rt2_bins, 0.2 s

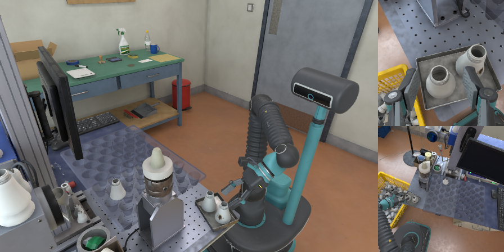R 403 113 94, 68 -36 -64, -48 -88 0, 54. Camera 903 475 716, -57 -65 -50, -76 65 1

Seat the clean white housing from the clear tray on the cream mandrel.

0 128 114 138 128 128 128 110
